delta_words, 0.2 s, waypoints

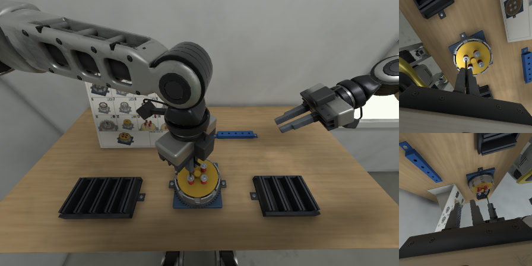R 230 254 270, -77 64 0, 0 0 -100, 22. L -19 279 159, 0 100 0, 61 0 80, 4. Base. Head 0 47. Camera 1305, 0 73 68, 100 0 0

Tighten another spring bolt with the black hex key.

L down 5 close 4 B500500500
